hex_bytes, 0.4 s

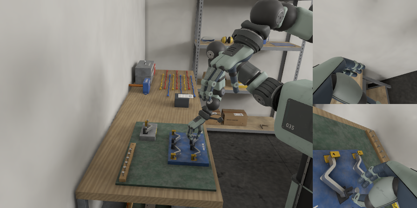R 207 654 1149, -2 100 -1, -93 -3 -35, 19, tips 12 23 104, 20 55 105, 6 55 105, -8 33 55. L 156 198 571, 0 100 0, 90 0 43, 81, tips 13 10 103, 18 -89 104, 3 -89 105, -11 -90 102. Base. Camera 1613, 1 38 93, 100 -2 0

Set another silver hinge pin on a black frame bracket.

74FADD718800800800BFD8008008008008008008008008008008008007FC8037FF800800800000800800800800800800800800800800800800800800800
